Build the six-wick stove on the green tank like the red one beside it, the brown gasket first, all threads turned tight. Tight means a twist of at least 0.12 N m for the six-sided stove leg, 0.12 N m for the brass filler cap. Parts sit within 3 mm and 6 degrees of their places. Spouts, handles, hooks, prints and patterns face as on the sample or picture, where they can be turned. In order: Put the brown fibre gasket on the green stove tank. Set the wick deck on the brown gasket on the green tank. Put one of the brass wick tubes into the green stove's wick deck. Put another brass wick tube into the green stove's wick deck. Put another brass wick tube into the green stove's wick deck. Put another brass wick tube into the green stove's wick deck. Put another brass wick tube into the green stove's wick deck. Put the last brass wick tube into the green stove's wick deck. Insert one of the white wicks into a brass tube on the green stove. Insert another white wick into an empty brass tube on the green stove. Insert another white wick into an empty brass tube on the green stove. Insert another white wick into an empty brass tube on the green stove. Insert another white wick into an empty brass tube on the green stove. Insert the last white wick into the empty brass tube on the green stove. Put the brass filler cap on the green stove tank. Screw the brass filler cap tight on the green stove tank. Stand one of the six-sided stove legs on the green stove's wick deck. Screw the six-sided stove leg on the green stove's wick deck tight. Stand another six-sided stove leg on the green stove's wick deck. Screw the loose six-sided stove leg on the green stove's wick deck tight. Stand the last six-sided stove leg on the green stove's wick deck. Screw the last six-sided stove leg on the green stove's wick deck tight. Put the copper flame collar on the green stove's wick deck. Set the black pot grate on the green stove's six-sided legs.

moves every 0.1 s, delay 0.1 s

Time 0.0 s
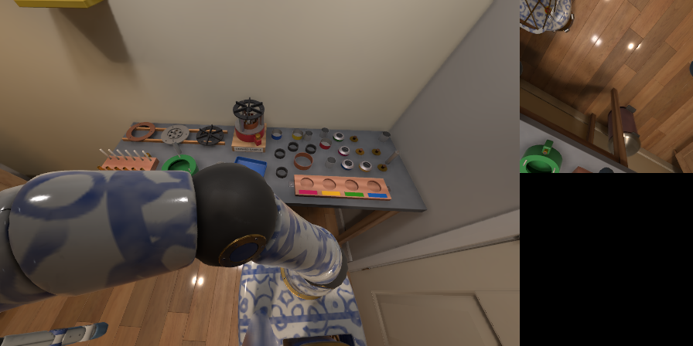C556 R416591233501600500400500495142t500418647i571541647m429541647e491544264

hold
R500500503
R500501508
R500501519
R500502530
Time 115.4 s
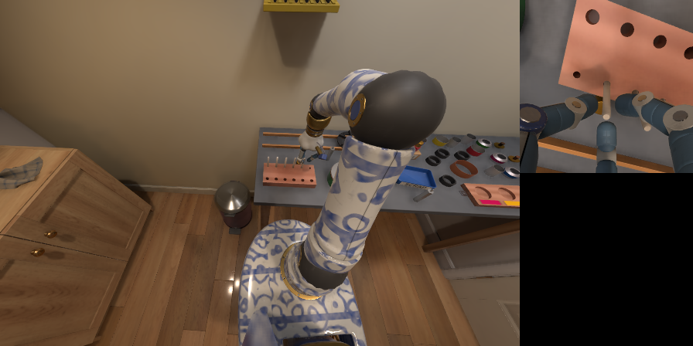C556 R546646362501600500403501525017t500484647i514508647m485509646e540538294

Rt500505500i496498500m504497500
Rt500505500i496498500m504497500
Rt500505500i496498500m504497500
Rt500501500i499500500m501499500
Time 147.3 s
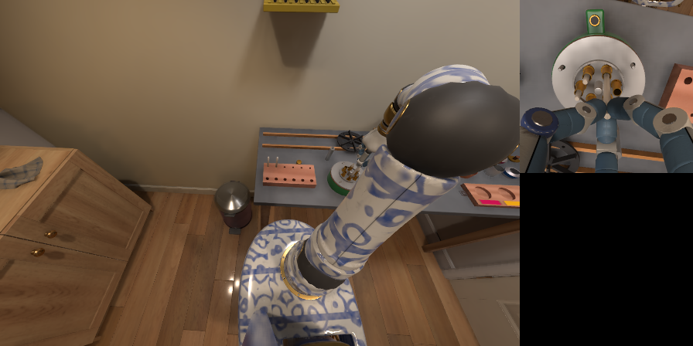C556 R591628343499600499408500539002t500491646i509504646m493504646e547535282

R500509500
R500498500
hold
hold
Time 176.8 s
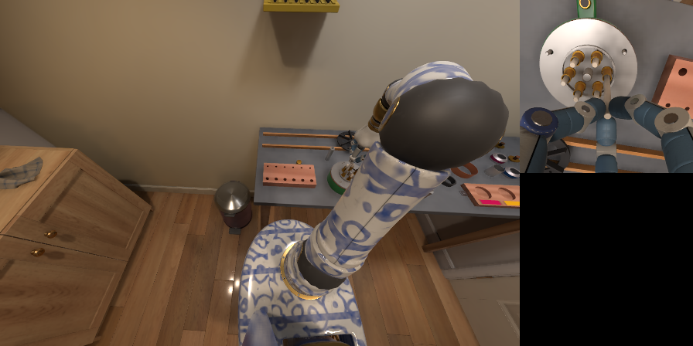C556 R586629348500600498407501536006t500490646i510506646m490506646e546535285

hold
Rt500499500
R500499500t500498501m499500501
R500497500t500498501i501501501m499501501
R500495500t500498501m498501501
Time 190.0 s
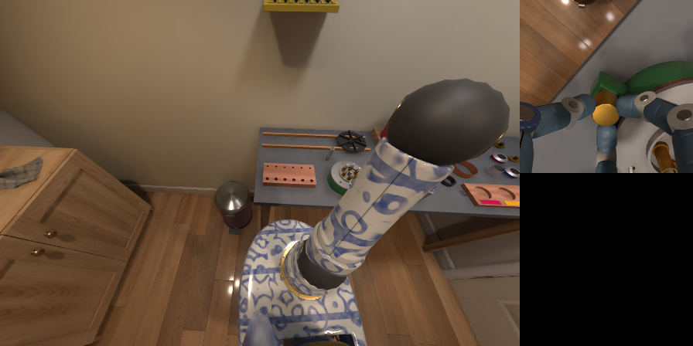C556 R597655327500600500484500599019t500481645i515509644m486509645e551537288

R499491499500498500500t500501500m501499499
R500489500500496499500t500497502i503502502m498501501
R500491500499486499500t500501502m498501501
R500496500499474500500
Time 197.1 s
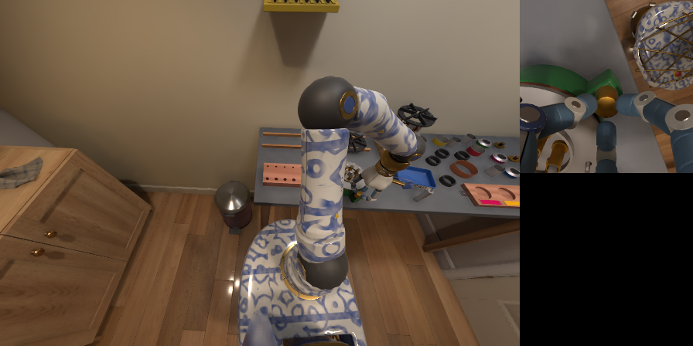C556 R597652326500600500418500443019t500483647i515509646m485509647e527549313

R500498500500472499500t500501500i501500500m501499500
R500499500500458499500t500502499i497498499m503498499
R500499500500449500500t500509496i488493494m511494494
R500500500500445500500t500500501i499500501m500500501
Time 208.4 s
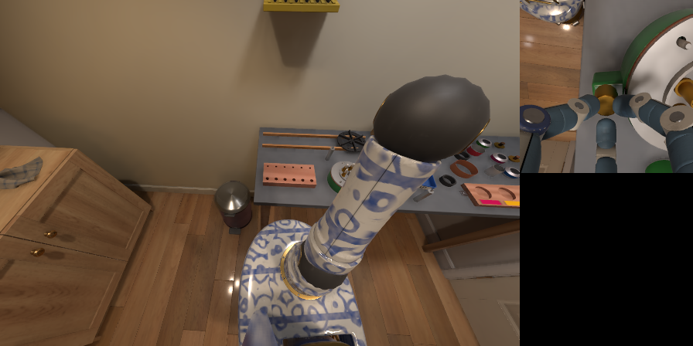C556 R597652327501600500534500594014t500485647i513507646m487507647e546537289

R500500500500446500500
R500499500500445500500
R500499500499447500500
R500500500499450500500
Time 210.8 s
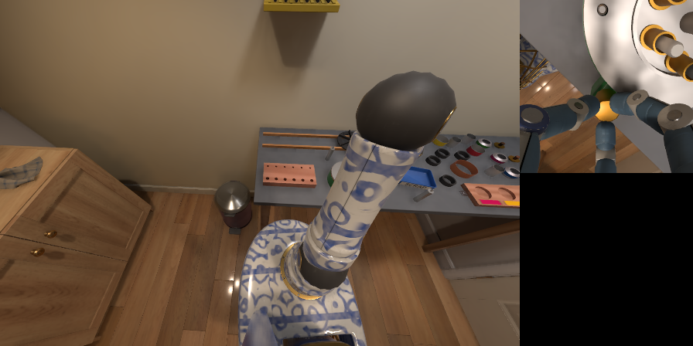C556 R597654327501600500597499524016t500485646i514504646m484508648e543538294

R501505499500509500500t500501500m504497498
R500508499500506500500i497505500m504497498
R500510500499505500500m504496498
R500511500499505500500m505496498
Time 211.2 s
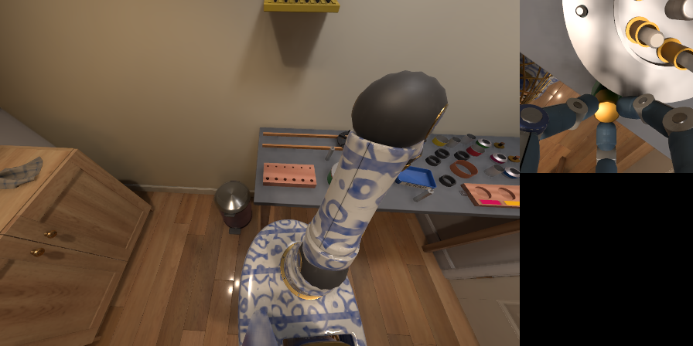C556 R597655327501600500599499513019t500483647i513512647m484509647e543539296

R500507501500511500500t500504499i497499500m506496498
R500505501500517501500t500505499
R500504501500521501500t500506499i498496500m507497498
R500503501500523500500t500507498i498494499m507496497
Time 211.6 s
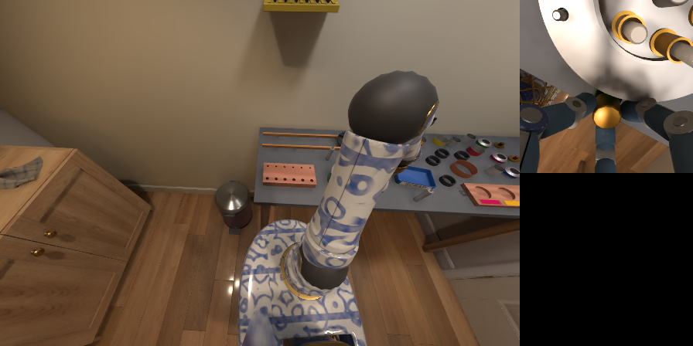C556 R597657326500600500600500496021t500482648i511515648m484508648e542540298

R499501501500523500500i498494499m508496497
R500501501500523500500t500507497i498493498
R500501501500523500500t500508496i497492497m508494496
R500500501500523500500i497491497
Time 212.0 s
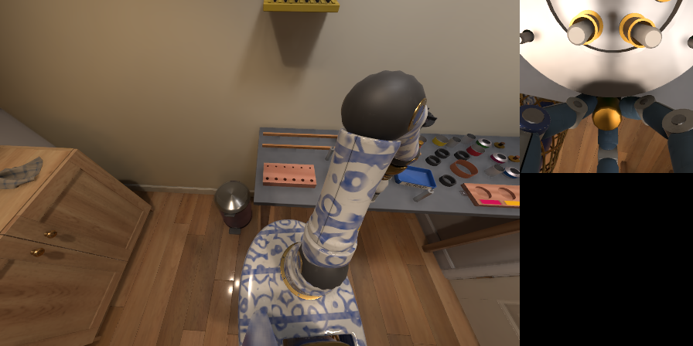C556 R597657326500600500593500464020t500482648i514513648m486510648e541541301

R500500501500523500500t500509496i496490497m507492496
R500500502501523500500t500509496i495489496
R500500502501522500500t500510495m506491496
R501500502500521500500i493490495m506491496
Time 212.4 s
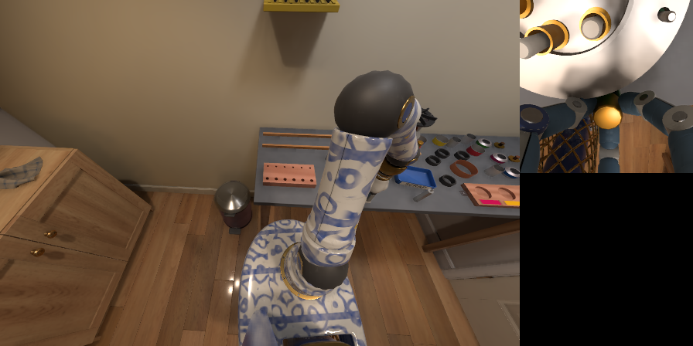C556 R597657326500600500577500437019t500483648i517510649m488509647e539542303

R502500503500517500500t500510495i490490494m506492496
R502500503500511499500t500510495i487490493
R502500503500506499500i484491493m504495497
R501500502t500510495i482490492m504497497
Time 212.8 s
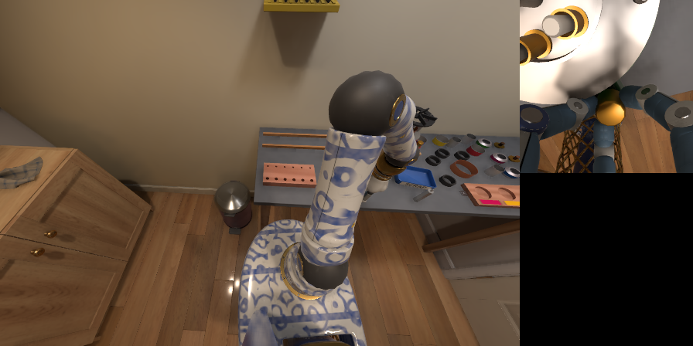C556 R596658326501600500564499423018t500484647i522508649m489504646e537543304

Rt500510495i481490491m504498497
Ri479490491m503499498
Ri478490490m503500499
Rt500507496i479492490m499503499
Rt500506496i479492489m498504499
Rt500505496i478492488m497504499
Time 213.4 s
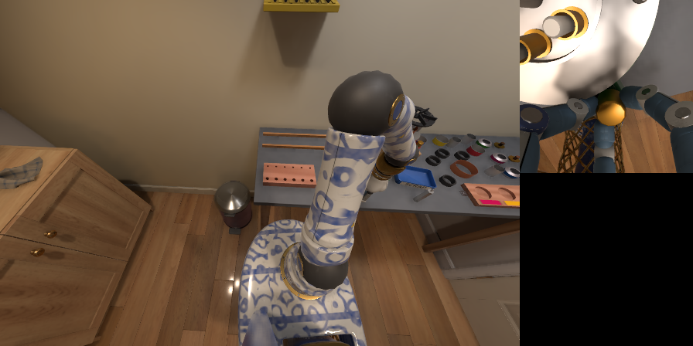C556 R596658326501600500564499423019t500484646i522509649m488505645e537543304

Rt500505496i478492488m497504501
R501499501t500503497i479494488m495503502
R501495501t500499497i481496489m494504502
R501491501t500499498
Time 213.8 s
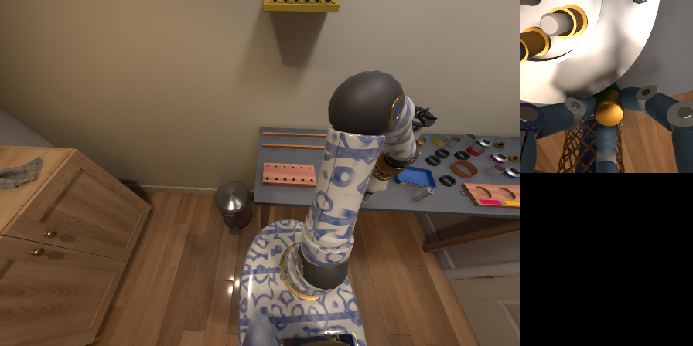C556 R596658326501600500564499423023t500482646i521508647m484509646e537543304

R501487501t500499498i482497490
R500486501500500500500i488495492
R499491500500493500500t500501499i493496495m499500500
R500496500500486500500t500498501i507501504
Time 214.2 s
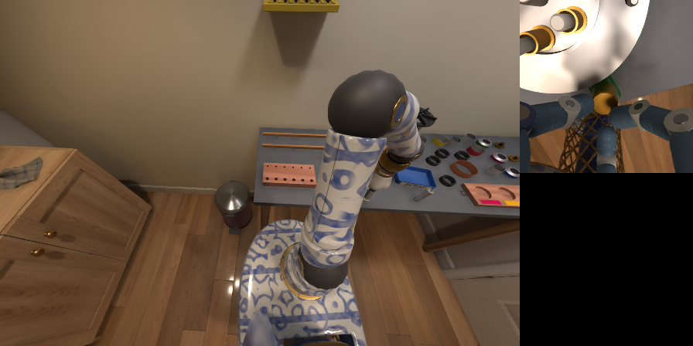C556 R597653326501600500565499424018t500480644i504507638m480512646e536542302

R500499500500483500500t500497502i514504508
R500500500500482500500t500497502i515505508
R500500500500481500500t500498502i510503505
R500500500500481500500
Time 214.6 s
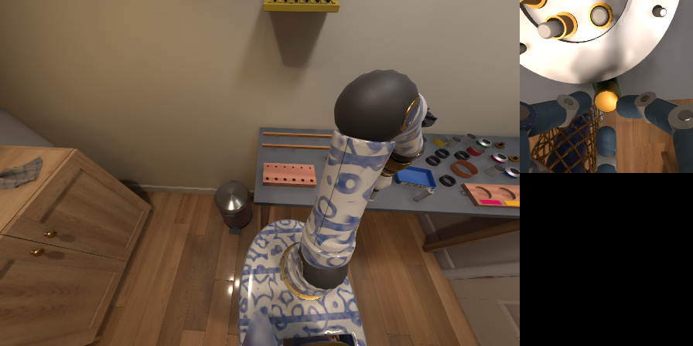C556 R597653327501600500582499443028t500477646i516510645m480512646e537540299

R500500500500481500500i503501501
R500500499500482500500
R500503500500487500500
R500507500500492500500
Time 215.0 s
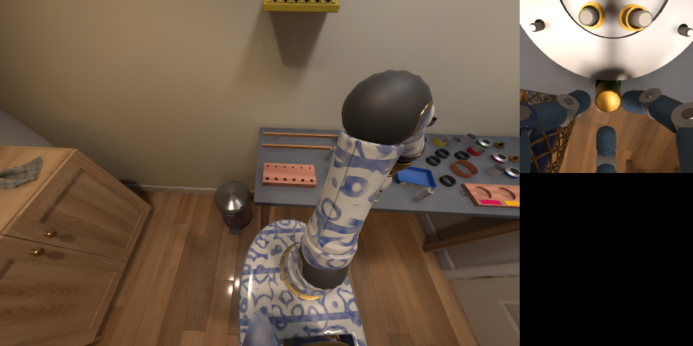C556 R597653326501600500594499466031t500476647i520512647m480512646e539539297

R500510500500495500500
R500509500500496500500t500502500i498499500m501499500
R500505500500493500500t500505498i495497498m505497498
R500501500500490500500t500510496i488493495m512493495
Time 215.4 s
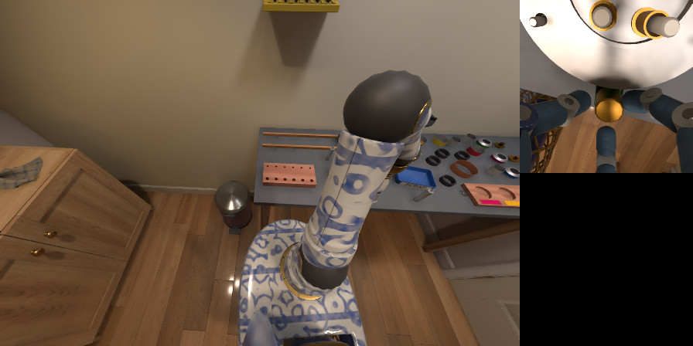C556 R597656327501600500597499474030t500477647i520512647m480511646e541540299

R500500500500492500500t500501500i499499500m500500501
Rt500497502m497502502
Rt500496502
Ri501499500m501500501
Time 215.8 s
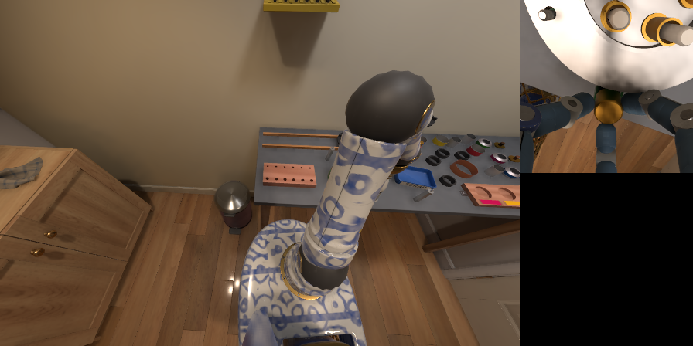C556 R597657327501600500599499483026t500479647i519512647m483510646e541540299

Rm504498500
Rt500501500
Rt500501500m505497500
Rm504497500
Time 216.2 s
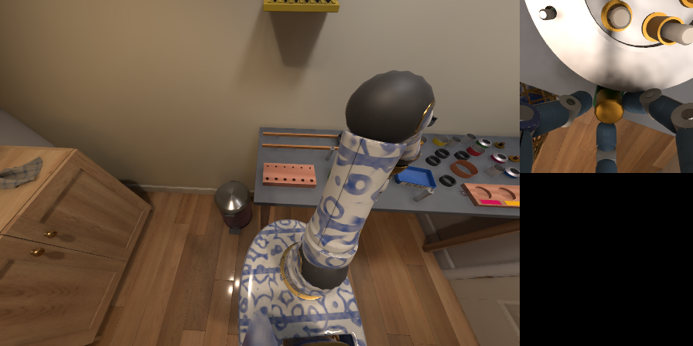C556 R597657327501600500598499483025t500478647i520512647m485509647e541540299

Rm504497500
Rm505497500
Rt500507498i492495497m508496496
Rt500519491i477486487m522487484
Rt500529482i465479473m534481468
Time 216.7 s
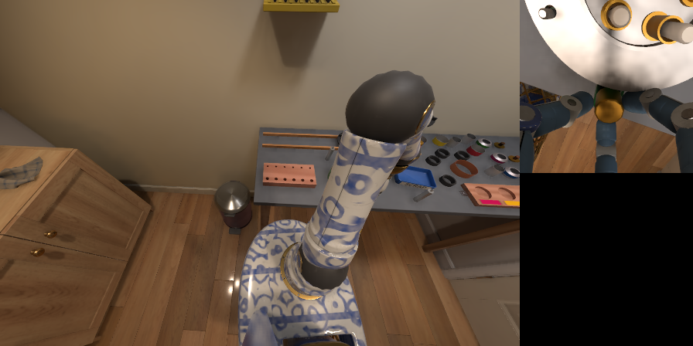C556 R597657327501600500598499483021t500480647i520512647m489506647e541540299

Rt500530480i462478468m536480464
R500499501500504500500t500528481m535480466
R500499501500509500500
R500499501500513500500t500527482i463477469m534481467
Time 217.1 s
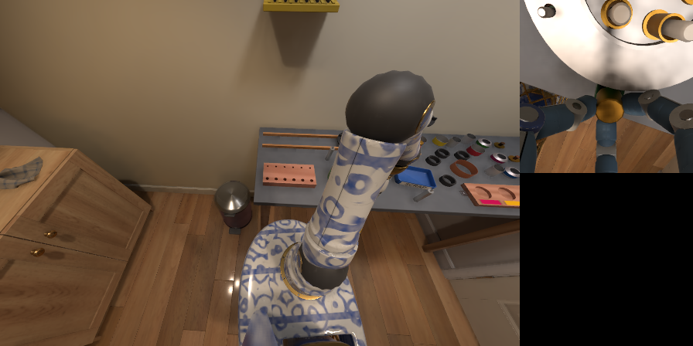C556 R597657326500600500598499481015t500484645i518511646m491505645e541540299

R500499501500516500500
R500499501500517500500e494503507
R501499501500517500500
R501499502500515500500
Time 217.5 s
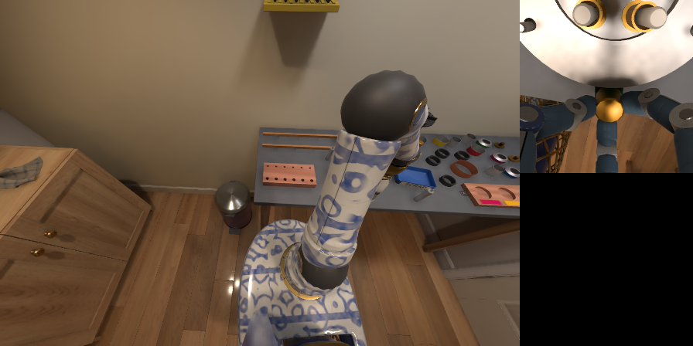C556 R597657326500600500592499461015t500484645i519510646m492506645e540541301

R501499502500512500500i460481469m532480468
R501499502500507500500
hold
Ri459483468m531479469
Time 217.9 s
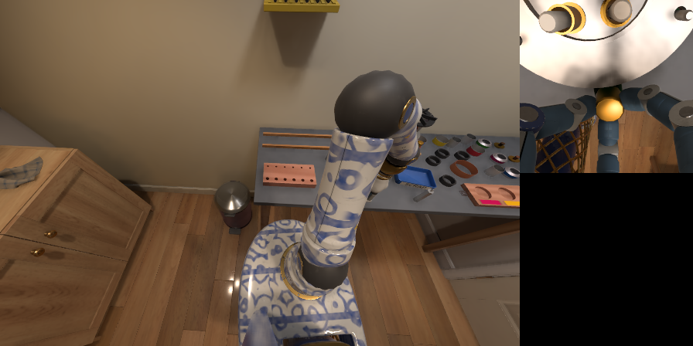C556 R596657326500600499585499447016t500484645i521508646m493506645e539542302

R502499502
R500500500500500500500
hold
Ri457484468m530479470
hold
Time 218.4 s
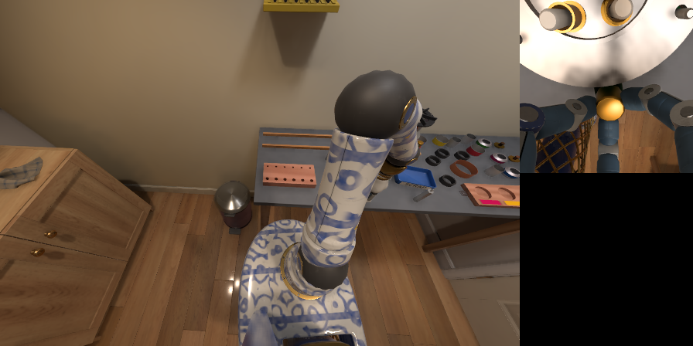C556 R596657326500600499585499447014t500484644i518512646m495505644e538542302

Rt500521486i478479479m525485474
Rt500522486i484478483m523487477
Rt500521486
Ri484478481m523488477
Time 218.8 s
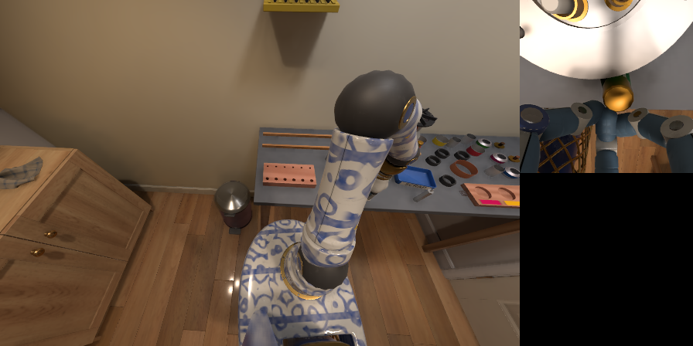C556 R596657326500600500585499447000t500490642i499512639m502499639e538542302

Rt500520486i484481481m521489478
Rt500509493i492486491m509496490
Rt500492501i510497502m489509503
Rt500482504i522504507m476517507
Rt500483505i523505507m477517508
Rt500489503i517504505
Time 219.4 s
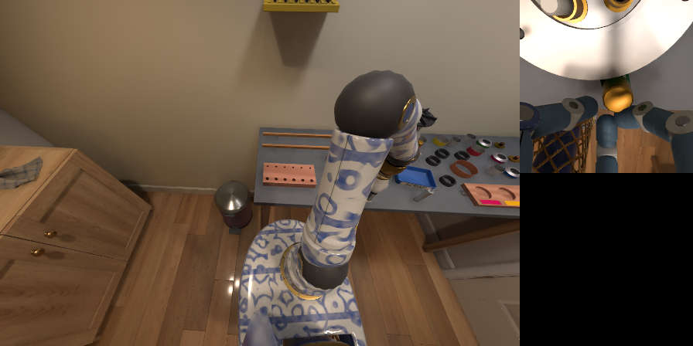C556 R596657326500600499585499447017t500479644i510514642m490508643e538542302

R500498501t500497501i512500503m492505502
R501494502500501500500i508496503m497501501
R501488502t500501501i504496502m499499501
R500479502500499500500t500502500i502494501m500498500
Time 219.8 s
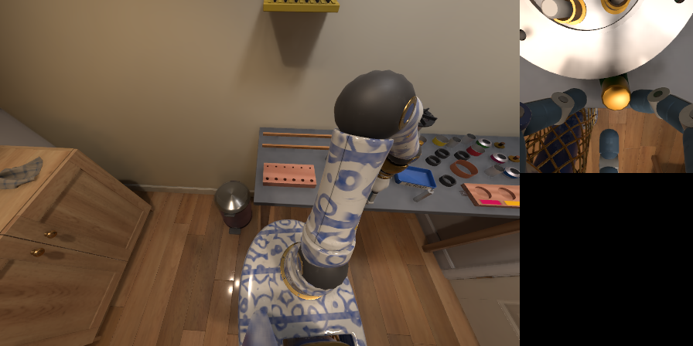C556 R597655326500600500584499446040t500473646i525516647m478516646e538541301

R498471506500493500500i498496499
R496468514500484500500i497499499
R494471523500475500500i496500499
R492478530500468500500t500506498i489496496m508495497
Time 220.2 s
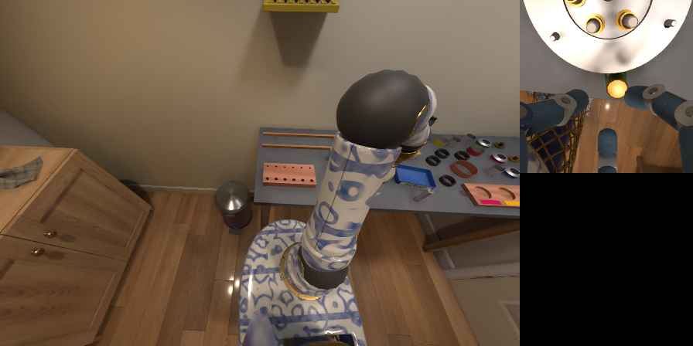C556 R595643331501600500592499460036t500474646i524512647m478514646e536538295

R491485534500464500500t500502500i497500499m501498500
R490491535500462500500t500508497i489494495m510493496
R491494534500462500500t500498501i502502501m497501501
R490497534500462500500t500498501
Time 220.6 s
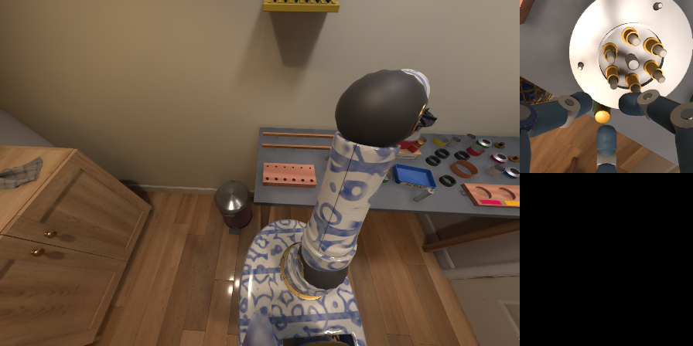C556 R591638345501600499599499512022t500480645i516509644m484510645e536538296

R490498535500463500500i505503503m495503502
R490499535500463500500t500499501
R491499534501463500500
R491499534501463500500
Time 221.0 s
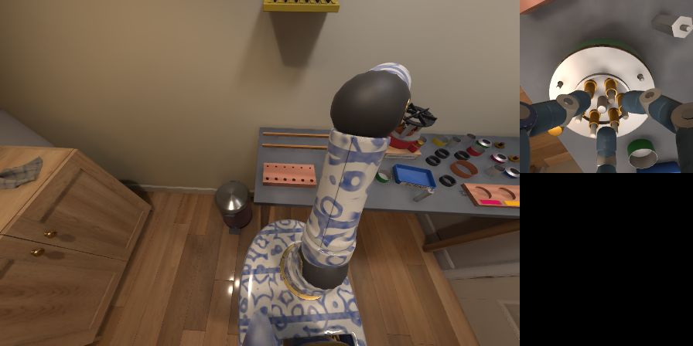C556 R587637359501600499578500562031t500476647i520512647m480512646e537542302

R491500534500463500500
R491503534500462500500
R491506533500464500500
R492510528501469500500
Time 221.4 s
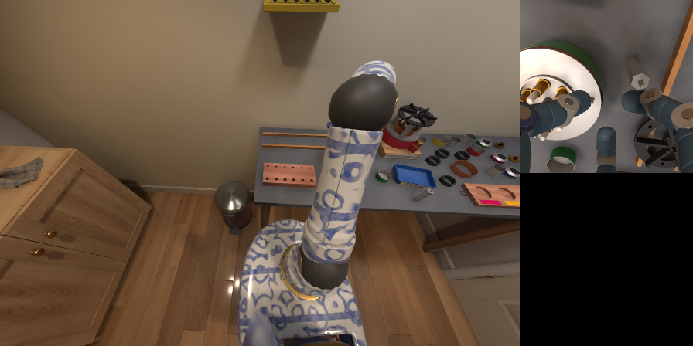C556 R583638374501600499534501594031t500477647i520512647m480512646e540546310

R494513522501477500500
R497512512501486500500
R499510505
hold
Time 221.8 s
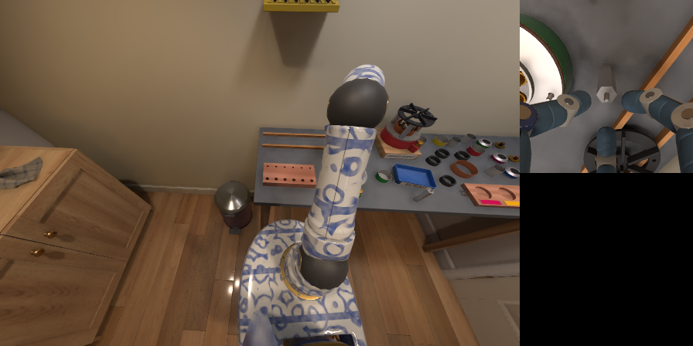C556 R581643381501600499506501600031t500477647i520512647m480512646e542551315

R500501500500500500500
hold
hold
R500505499e497502502
R500511499501499501500e498503503
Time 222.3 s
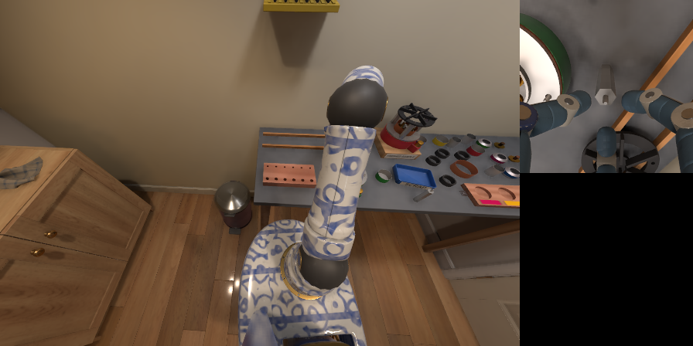C556 R581644382501600500506500600031t500477647i520512647m480512646e542552316

R500516499
R500518500
R500517500
R500513500
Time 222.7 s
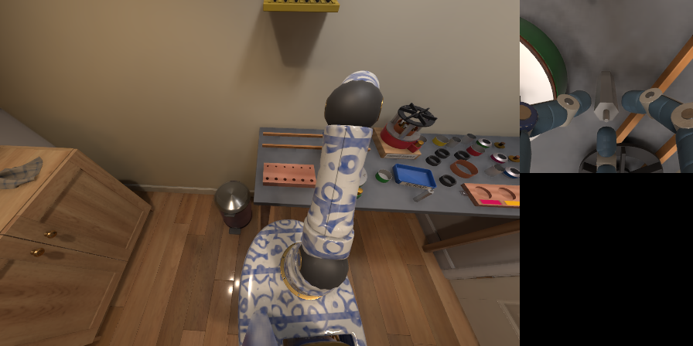C556 R581650382500600500505500600031t500477647i520512647m480512646e542553318

R500507499
R500503500
hold
Rt500503500i497498500m501499501
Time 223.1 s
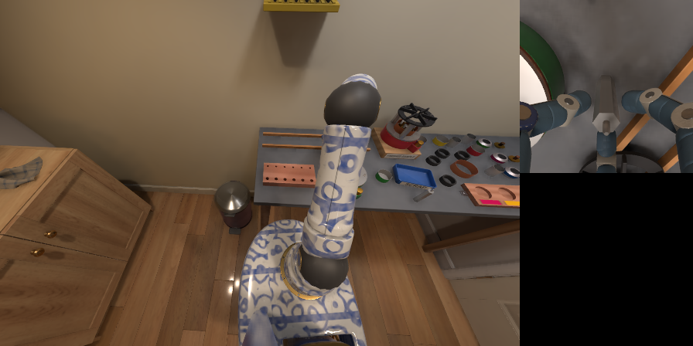C556 R581653381500600500505500600031t500477647i520512647m480512646e542554319

Rt500505500i495497500m503498501
Rt500505500m504498500
Rt500505500i495497500m505497500
Rt500505500i495497500m505497500
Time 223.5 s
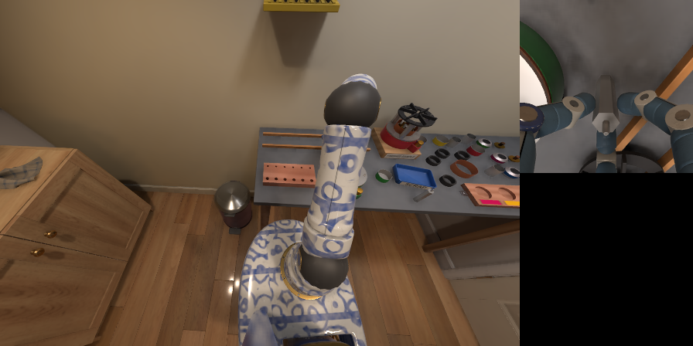C556 R581653381500600500505500600022t500481647i516509647m482510647e542554319

Rt500505500i495497500m505497500
Rt500503500i495497500m505497500
Rt500505497i493496496m507496496
Rt500515492i481489487m519489488
R500500500t500524485i471483476m529483477
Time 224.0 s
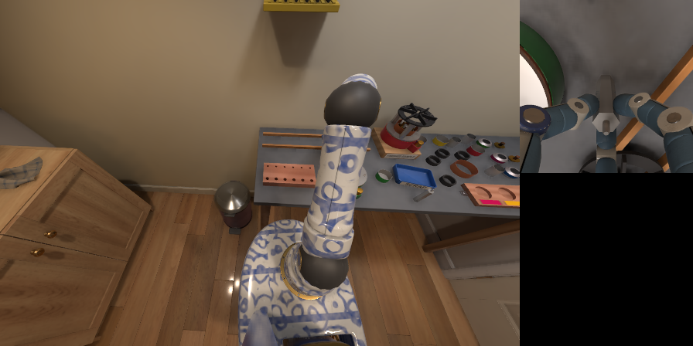C556 R581653381500600500505500600016t500484647i513508648m486508648e542554319

Rt500526484i469482474m531482475
hold
Rm530483476
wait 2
R500494500
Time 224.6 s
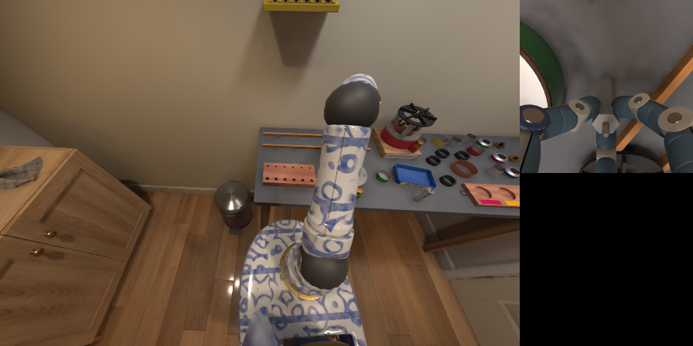C556 R581653381500600500505500600012t500486646i512507646m487508646e542554319

R500487499
R502477497500498500500
R505468493500493500500
R512460483500484500500
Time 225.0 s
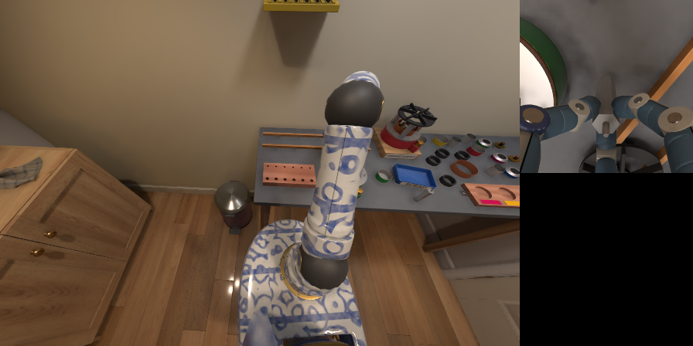C556 R581648381500600500504500600012t500486646i512507646m487508646e542553317

R518457473500475500500
R523461465500467500500
R527468460499462499500
R528475458499460499500
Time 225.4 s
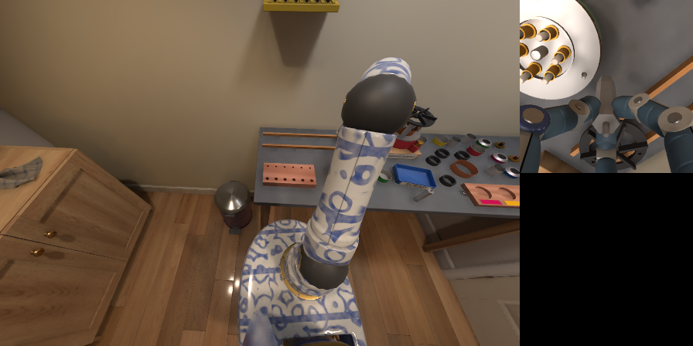C556 R588632371500600501471499596012t500486646i512507646m487508646e545544306

R528480458499460499500
R527486460499460500500
R526493462499463500500
R520505470499470499500
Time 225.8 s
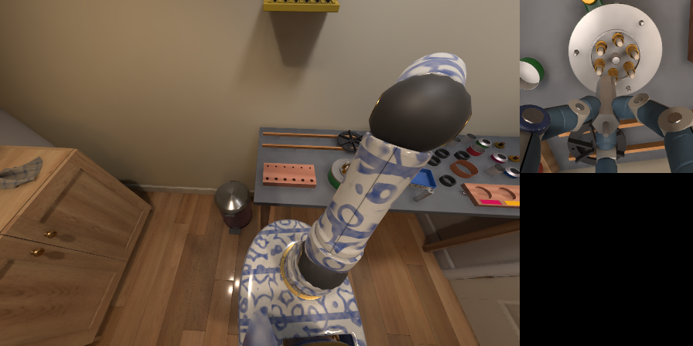C556 R600623354500600501423499564012t500486646i512507646m487508646e549539293

R514514479500479499500
R508516489500489500500
R503513496500495500500
R501507499
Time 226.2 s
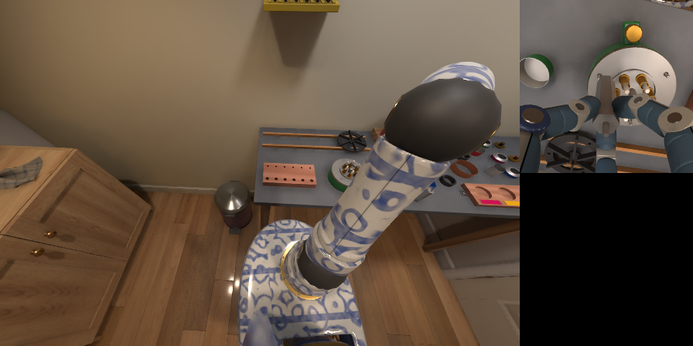C556 R607627344500600501407499536012t500486646i512507646m487508646e551538290

hold
R500500500
hold
R500499501
R501498504
